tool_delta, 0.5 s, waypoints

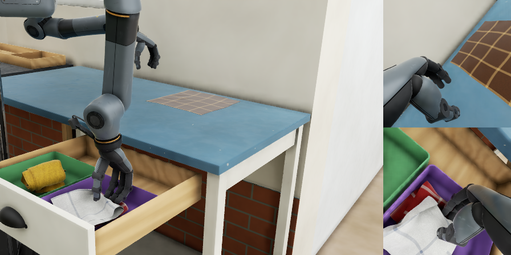R -199 500 928, -26 90 -35, 53 43 73, 25, tips 17 26 123, 25 68 125, 6 68 124, -14 67 121. L -166 293 1619, -2 100 0, -81 -2 -59, 50, tips 17 -14 124, 27 -80 124, 6 -80 124, -16 -80 121. Base. Camera 1213, 1 32 95, 100 -4 0

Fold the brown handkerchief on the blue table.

R502493474486500500506t500495500i501505500m500505500r499505500 L500500500500500500501t500500500i500500500r500500500 B500500500
